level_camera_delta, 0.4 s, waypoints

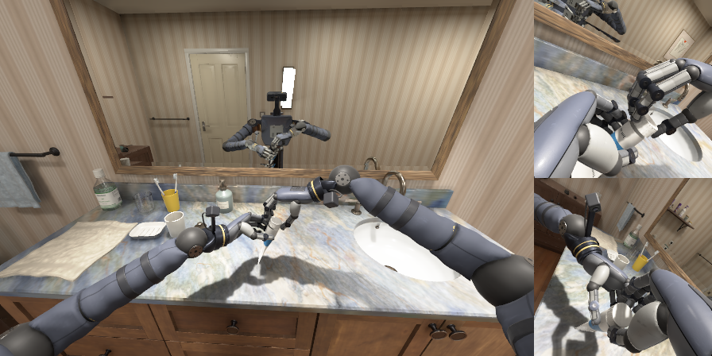R 27 331 425, -35 94 0, -87 -33 36, 33, tips 16 23 125, 21 71 125, 4 71 126, -12 70 122, -27 74 109. L 11 371 428, 94 34 -5, -8 8 -99, 28, tips 16 -24 124, 22 -66 126, 4 -68 125, -13 -68 122, -28 -65 110. Camera 1432, 0 41 91, 100 0 0

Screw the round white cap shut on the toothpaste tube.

R500499499501497500483t500506498i500497500m500498500r500494500l500493500 L500499500500500500485t503469489i498521493m500508497r501504499l500500500
